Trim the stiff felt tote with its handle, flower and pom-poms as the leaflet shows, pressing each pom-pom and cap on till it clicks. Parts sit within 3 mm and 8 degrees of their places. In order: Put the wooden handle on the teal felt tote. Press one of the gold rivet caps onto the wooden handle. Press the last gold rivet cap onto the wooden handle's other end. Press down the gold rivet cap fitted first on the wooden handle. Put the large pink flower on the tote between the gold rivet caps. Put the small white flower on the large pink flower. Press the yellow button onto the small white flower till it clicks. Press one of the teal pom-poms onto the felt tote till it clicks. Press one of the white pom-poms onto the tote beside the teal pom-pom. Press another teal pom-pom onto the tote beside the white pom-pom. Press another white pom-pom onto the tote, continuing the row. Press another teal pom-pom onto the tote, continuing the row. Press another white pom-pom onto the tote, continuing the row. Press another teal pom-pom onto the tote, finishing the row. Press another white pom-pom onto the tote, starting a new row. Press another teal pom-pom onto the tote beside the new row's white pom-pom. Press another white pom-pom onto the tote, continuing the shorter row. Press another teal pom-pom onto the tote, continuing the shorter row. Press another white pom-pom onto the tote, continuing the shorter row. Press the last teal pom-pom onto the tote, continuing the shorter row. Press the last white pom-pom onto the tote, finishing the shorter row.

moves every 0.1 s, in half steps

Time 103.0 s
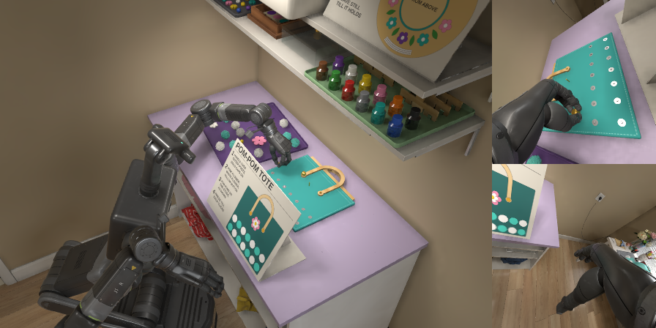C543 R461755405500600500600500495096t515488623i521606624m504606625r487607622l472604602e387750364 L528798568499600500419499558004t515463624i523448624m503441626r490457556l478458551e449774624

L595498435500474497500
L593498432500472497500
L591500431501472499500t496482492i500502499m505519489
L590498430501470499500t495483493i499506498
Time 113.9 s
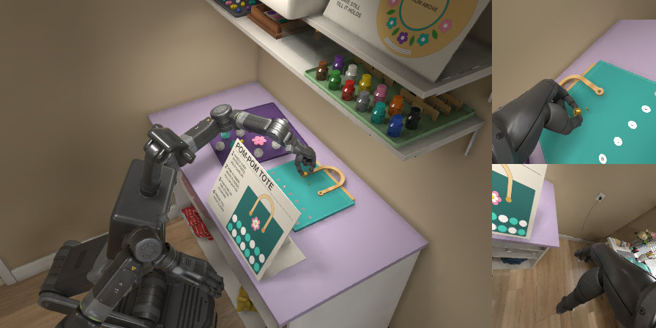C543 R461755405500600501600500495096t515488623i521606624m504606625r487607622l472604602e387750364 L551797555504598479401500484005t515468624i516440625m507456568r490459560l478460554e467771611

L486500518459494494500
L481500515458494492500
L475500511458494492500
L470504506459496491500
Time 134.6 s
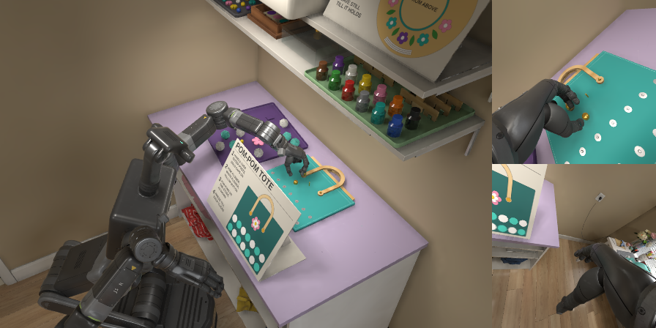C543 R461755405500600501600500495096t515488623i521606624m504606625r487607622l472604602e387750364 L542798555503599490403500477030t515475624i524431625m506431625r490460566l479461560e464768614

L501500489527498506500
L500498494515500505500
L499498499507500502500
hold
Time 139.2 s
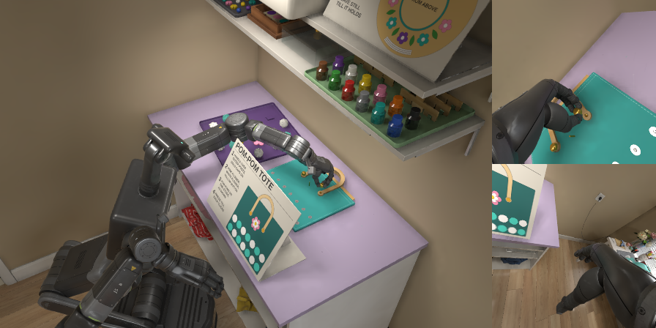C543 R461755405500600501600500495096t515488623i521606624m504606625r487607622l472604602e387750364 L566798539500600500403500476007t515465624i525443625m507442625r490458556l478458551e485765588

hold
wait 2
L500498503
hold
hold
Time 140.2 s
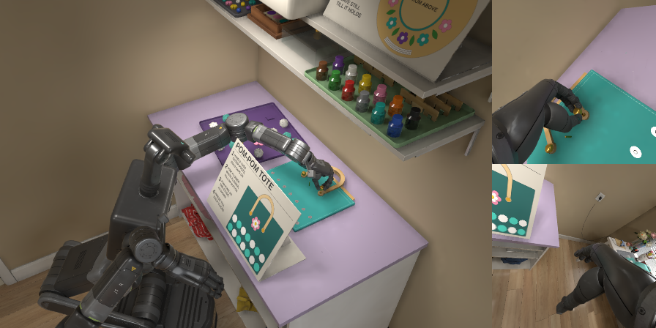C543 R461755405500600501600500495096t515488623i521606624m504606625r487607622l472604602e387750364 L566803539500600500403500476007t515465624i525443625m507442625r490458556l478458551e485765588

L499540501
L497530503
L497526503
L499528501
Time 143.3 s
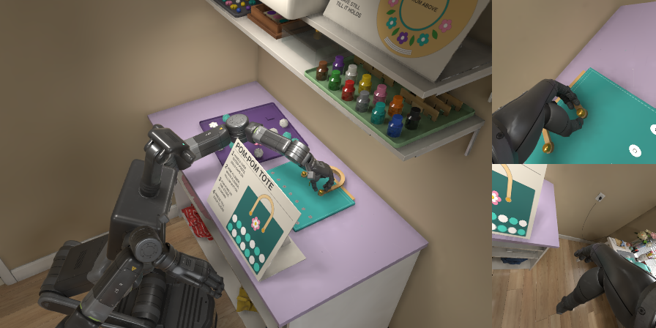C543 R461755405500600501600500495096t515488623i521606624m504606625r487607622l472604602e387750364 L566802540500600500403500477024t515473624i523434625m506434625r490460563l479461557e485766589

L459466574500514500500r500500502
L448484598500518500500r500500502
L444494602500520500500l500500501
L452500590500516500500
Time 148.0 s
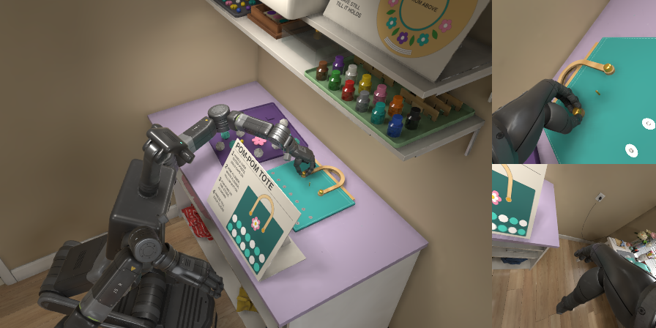C543 R461755405500600501600500495096t515488623i521606624m504606625r487607622l472604602e387750364 L552808565501600500400501493008t515466624i524443625m506443624r489457556l478458551e466772613

L499490501
L499486501
L499486501
L499486501499500499500
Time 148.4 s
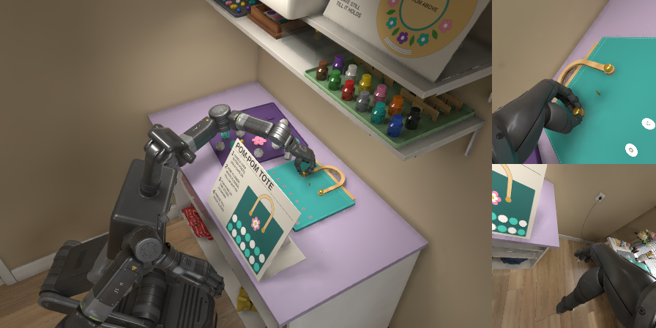C543 R461755405500600500600500495096t515488623i521606624m504606625r487607622l472604602e387750364 L552807566500600500400500493008t515465624i524442625m506443625r489457556l478458551e466771613

hold
L497492500
hold
hold
L499500499t500490497i498505498m500504498
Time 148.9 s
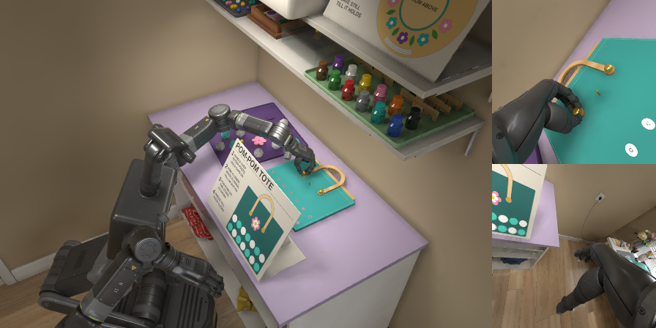C543 R461755405500600500600500495096t515488623i521606624m504606625r487607622l472604602e387750364 L552806566500600500400500493008t515465624i524442625m506443625r489457556l478458551e466771613

L499504499t500499500i500500501m500501500
L497504500t500501500i500499500m500499500
L497500500t500501500i500499500m500498500
Lt500502499i500498499m500498499
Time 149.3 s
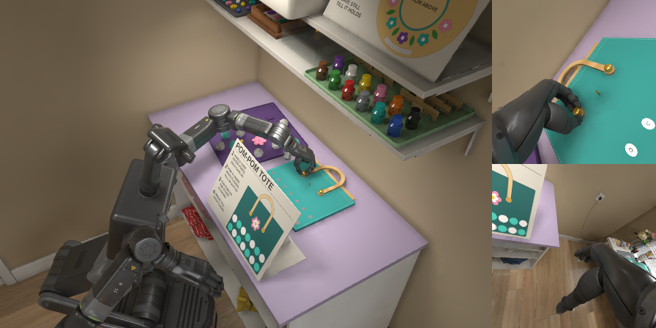C543 R461755405500600501600500495096t515488623i521606624m504606625r487607622l472604602e387750364 L552807566501600500400501493012t515467624i524440625m506440625r489457556l478458551e466772613

Lt500502500i500497500m500497500
Lt500505500i500494500m500494500r500501504l501502502
Lt500503501m500493501l500501503
L497494500t500503500m501493501r501503504l501502506
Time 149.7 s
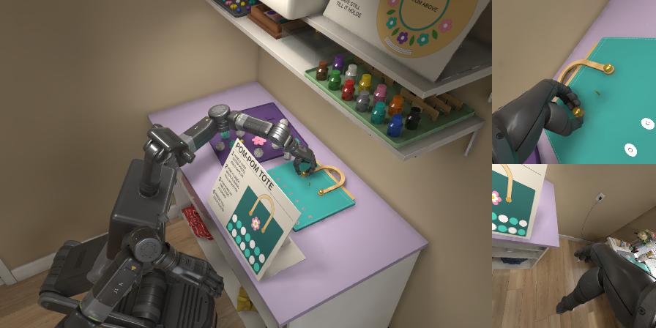C543 R461755405500600501600500495096t515488623i521606624m504606625r487607622l472604602e387750364 L552807565500600500400500493022t515471624i524435625m506435625r490458559l478459553e466772613

L497472503t500507500i499494500m501488501r501502504
L492448510t500512500i499489500m500484500r500502504l500500502
L474446534t500516500i500484500m500485500r500501503l500500502e472478520
L452462563t500518500i500482500m500486500r500500502
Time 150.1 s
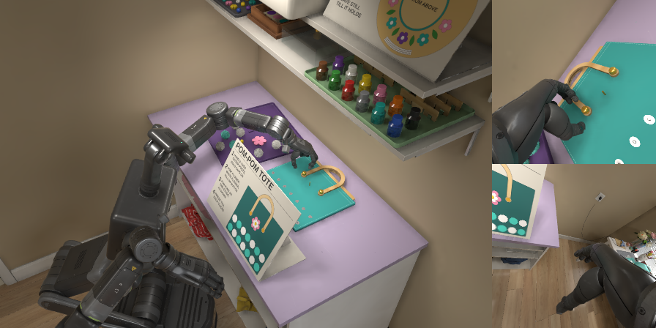C543 R461755405500600501600500495096t515488623i521606624m504606625r487607622l472604602e387750364 L549799569500600500400500493050t515485624i524421625m506418625r490461564l478460557e464769614

L433480584t500515500i500485500m500489500r500500502
L429492591m500493500l500500501
L429498594r500499501l500500501
L429500594r500499501
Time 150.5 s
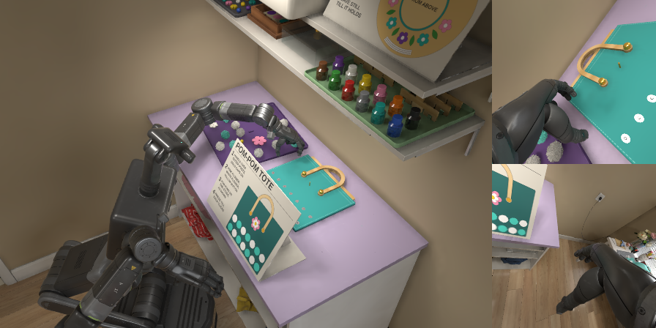C543 R461755405500600501600500495096t515488623i521606624m504606625r487607622l472604602e387750364 L535798587501600500400501493073t515497624i524409625m506409625r490460565l478460559e448771624

L429498591
L429498591
L429498591
L427498593
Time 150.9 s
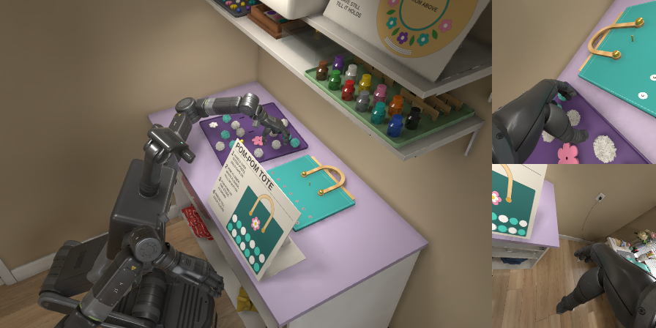C543 R461755405500600501600500495096t515488623i521606624m504606625r487607622l472604602e387750364 L522798605501600500400501493073t515497624i524409625m506409625r490460566l478460559e429774630

L427498593
L430498593
L439498579
L453498561
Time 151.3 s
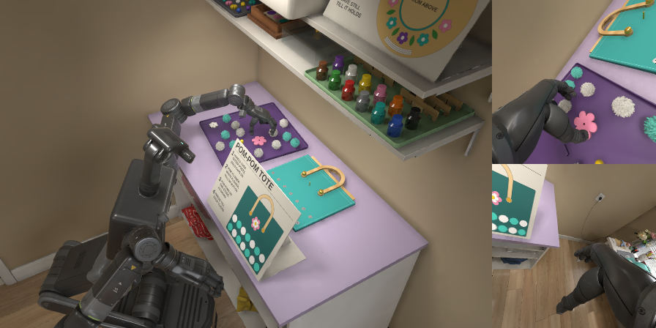C543 R461755405500600501600500495096t515488623i521606624m504606625r487607622l472604602e387750364 L509798622501600499400501494073t515497624i524409625m506409625r490460566l478460559e413776632

L471498534
hold
hold
L501498499
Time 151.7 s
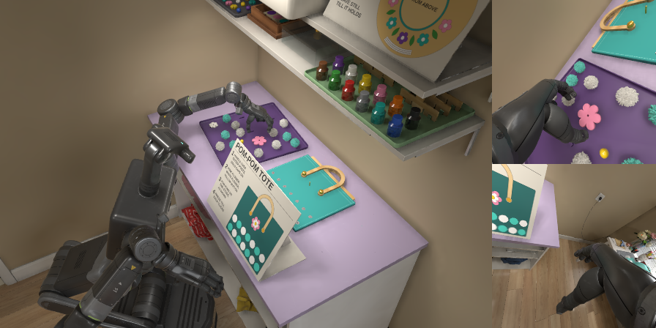C543 R461755405500600500600500495096t515488623i521606624m504606625r487607622l472604602e387750364 L506798625500600500400500494073t515497624i524409625m506409625r490460566l478460559e409777632

hold
L501508499
L500526497e496508501
L500542497
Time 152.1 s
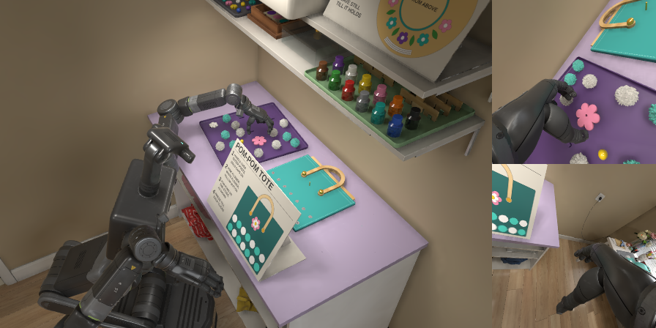C543 R461755405500600500600500495096t515488623i521606624m504606625r487607622l472604602e387750364 L507802625500600500400500494073t515497624i524409625m506409625r490460566l478460559e409777632

L501548499
L500548500
L499542499
L499528499
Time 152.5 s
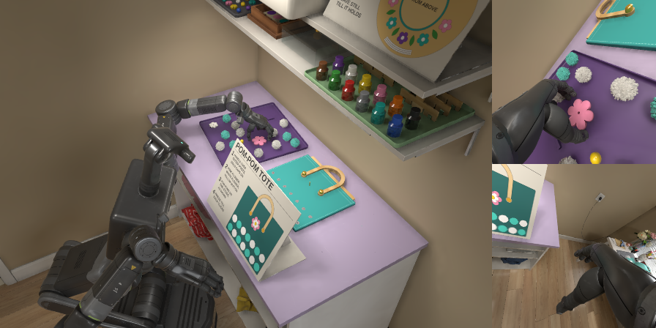C543 R461755405500600500600500495096t515488623i521606624m504606625r487607622l472604602e387750364 L507811625500600500400500494073t515497624i524409625m506409625r490460566l478460559e407778632

L499514499
hold
hold
L500500500t500494500i500506500m500506500
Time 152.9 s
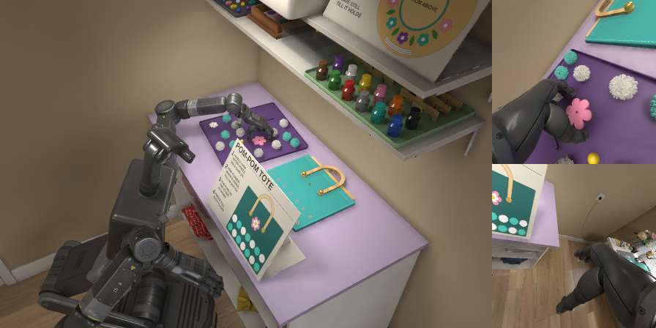C543 R461755405500600500600500495096t515488623i521606624m504606625r487607622l472604602e387750364 L507812625501600500400501493073t515497624i524409625m506409625r490460566l478460559e406778632

Lt500489500i500511500m500511500
Lt500496500i500502500m500503500r500500499
Lt500496500i500501500m500502500r500500497l501500498
Lt501495500i500502500m500501500
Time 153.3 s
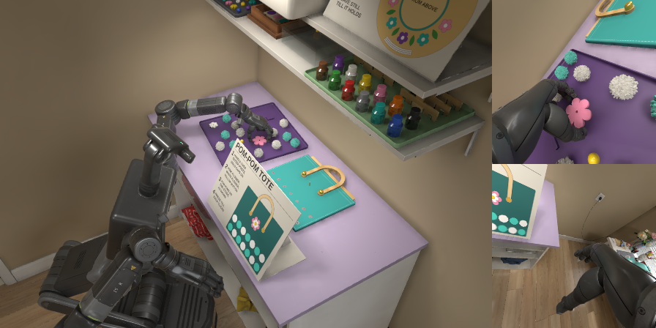C543 R461755405500600501600500495096t515488623i521606624m504606625r487607622l472604602e387750364 L507812625500600500400500494063t515492624i524414625m506414625r490460564l479460558e406778632

Lr500500497l501500497
Lm500502500
Lr500499498
hold
L500496500
L500474500
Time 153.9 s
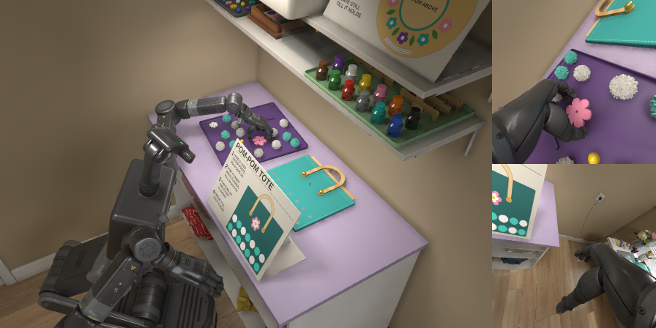C543 R461755405500600500600500495096t515488623i521606624m504606625r487607622l472604602e387750364 L507811625500600500400500494062t515491624i524415625m506414625r490459561l479460556e406778632

L502446496
L514428477
L529430455500498500500
L547454430
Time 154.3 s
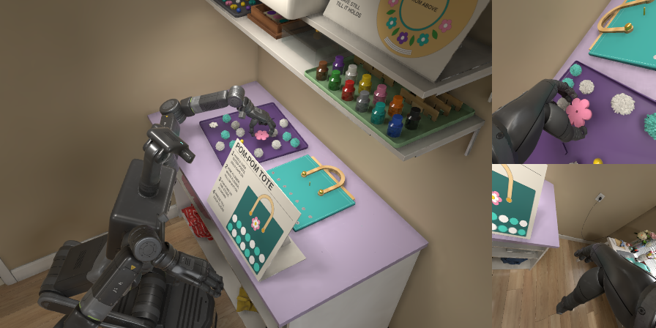C543 R461755405500600500600500495096t515488623i521606624m504606625r487607622l472604602e387750364 L510799620500600499400500493061t515491624i524415625m506414625r490459561l479460556e412777632

L558480412500496500500
L564496401t500496500i499503500m500502500l500499499
L565498398500496500500
L565498398500496500500
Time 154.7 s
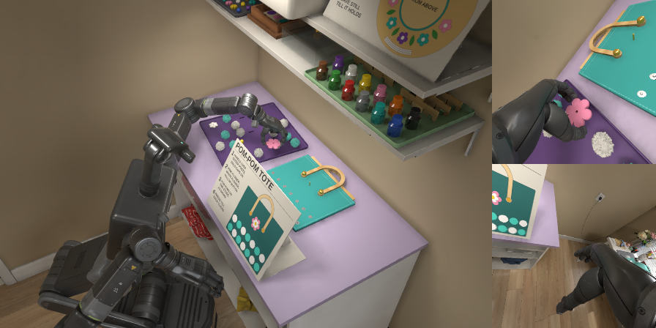C543 R461755405500600500600500495096t515488623i521606624m504606625r487607622l472604602e387750364 L523798601500600500400500490060t515490624i523415625m506415625r490459561l479460555e428774631

L564498401500496500500e598480474
L564498401501496499500e597478467
L564496401501496499500e594476461
L563498400499496499500
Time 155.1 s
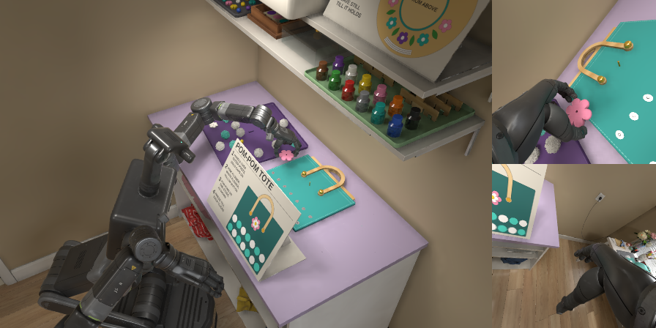C543 R461755405500600500600500495096t515488623i521606624m504606625r487607622l472604602e387750364 L536798582500600500401500487060t515490624i523415625m506415625r490459561l479459555e447771625

L563496400499496499500
L565500401
L563498403500496500500
L560498405
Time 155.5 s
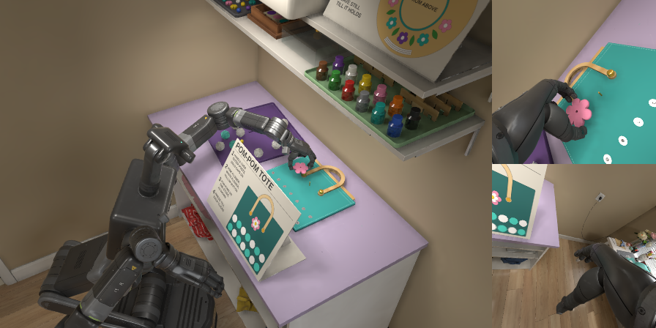C543 R461755405500600500600500495096t515488623i521606624m504606625r487607622l472604602e387750364 L549798562499600500401499485060t515490624i523415625m506415625r490459561l479459555e466768613

L555500412500496497500e570486431
L540516437t499496500i500503500m500502500
L522528464
L508524488
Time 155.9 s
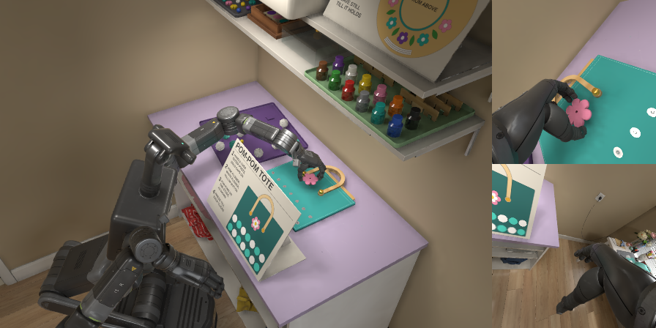C543 R461755404500600501600500495096t515488623i521606624m504606625r487607622l472604602e387750364 L556802551500600500401500484059t514490624i523416625m506416625r490459561l479459555e476767603

hold
hold
hold
L497500503501498499500
L496502501503496497500
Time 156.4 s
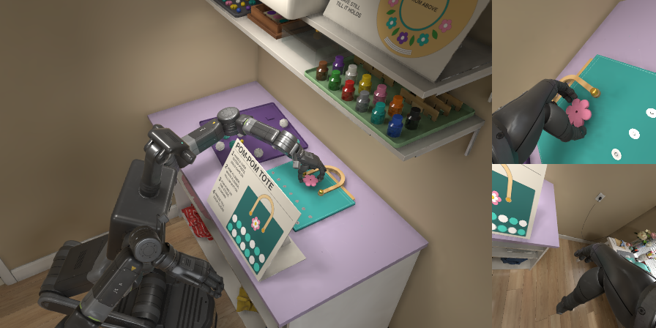C543 R461755405500600501600500495096t515488623i521606624m504606625r487607622l472604602e387750364 L557803551501600500401501483059t514490624i523416625m506416625r490459561l479459555e476768602

L496506501
L499506501
L499508501t501495500m500502500
L499506501
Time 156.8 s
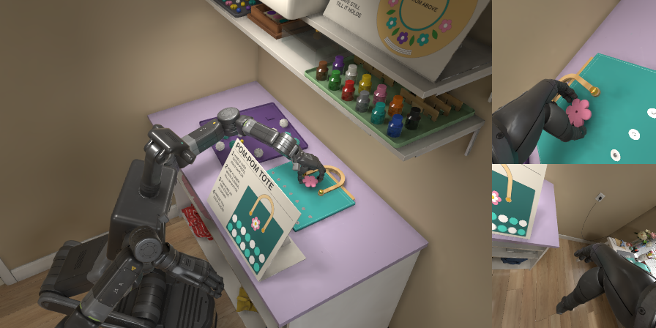C543 R461755405500600501600500495096t515488623i521606624m504606625r487607622l472604602e387750364 L556804551502600501402502482058t514489624i523416625m506416625r490459561l479459555e476769602

L499504501
L499502501
hold
hold
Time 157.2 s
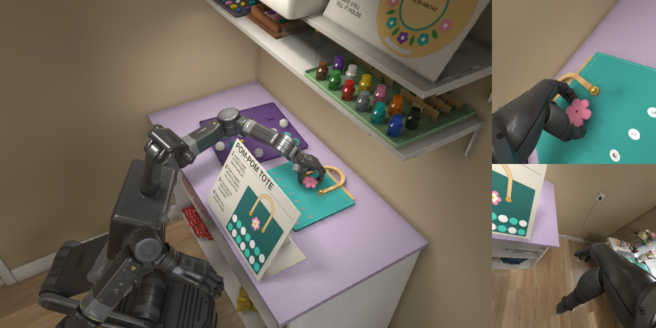C543 R461755405500600501600500495096t515488623i521606624m504606625r487607622l472604602e387750364 L556805551502600501402502482058t515489624i523416625m506416625r490459561l479459555e476769603

hold
L497504500
L497512500
L499518501
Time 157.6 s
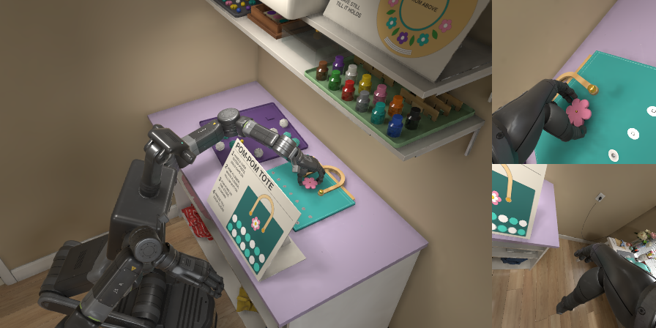C543 R461755405500600501600500495096t515488623i521606624m504606625r487607622l472604602e387750364 L556807551502600501402502482058t515489624i523416625m506416625r490459561l479459555e476770603

L499518501
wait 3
Lt500497500
L499500501t500499500i500501500m500501500
Lt500501500i500499500m500499500
Lt500502500i500498500m500498500
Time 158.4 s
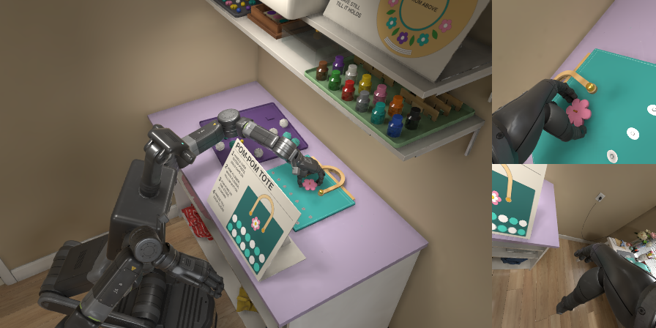C543 R461755405500600501600500495096t515488623i521606624m504606625r487607622l472604602e387750364 L556809551502600501402502482059t515489624i523416625m506416625r490459561l479459555e476771603

Lt500502500i500498500m500497500
Lt500503500i500497500m500497500
Lt500506500i500496500m500496500r500500501l500500501
Lt500507500r500500502l500500502
Lt500507500r500501503
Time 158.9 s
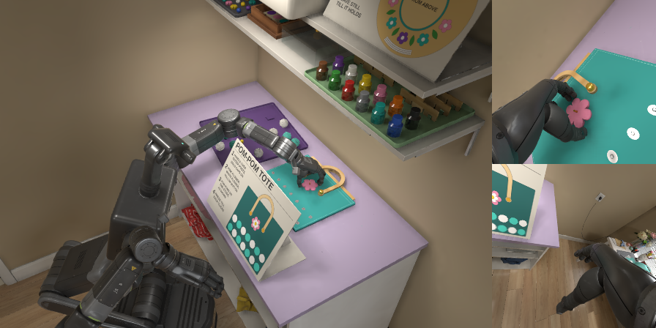C543 R461755405500600501600500495096t515488623i521606624m504606625r487607622l472604602e387750364 L556809551502600501402502482067t515493625i523411625m507411625r490459562l479460556e476771603

Lt501506500r500501503l500500502
hold
Lr500500502
Ll500501501
Lt500500499
hold
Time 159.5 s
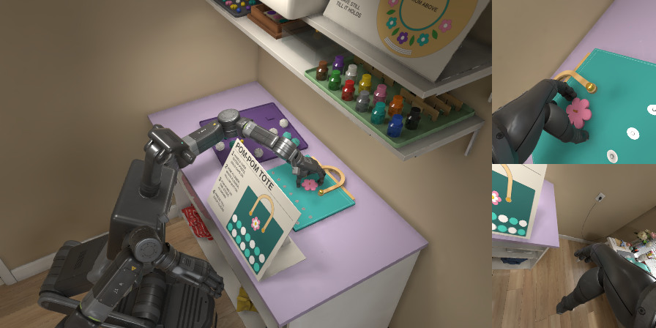C543 R461755405500600501600500495096t515488623i521606624m504606625r487607622l472604602e387750364 L556809551502600501402502482073t515498624i523411625m507411625r491460566l478460558e476771603

Lt500499500l500500501
L499482501
L497456503t500498500l501500501
L484438515500502500500t500493500i500505500m500506500
